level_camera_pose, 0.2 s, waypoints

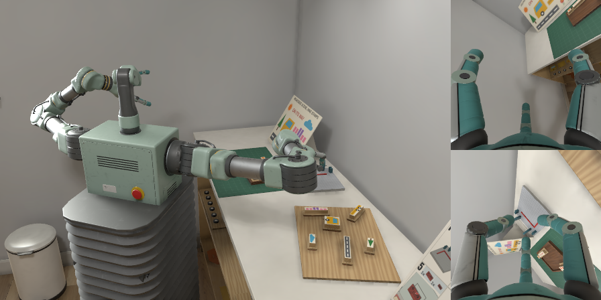R 321 697 1415, 54 65 54, -81 57 13, 46, tips 0 -31 147, 27 15 147, -27 16 146. L -359 481 1727, 74 37 56, 40 43 -81, 142, tips 0 82 147, 71 -41 147, -71 -41 147. Base. Camera 846, -1 40 92, 100 1 0
R580674604554565554419557513046t500500500i500500500m500500500 L410620682574537556540543419142t500500500i500500500m500500500 B500500500

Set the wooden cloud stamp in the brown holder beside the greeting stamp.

R587678572551581527414550511046m501499500 B500500501
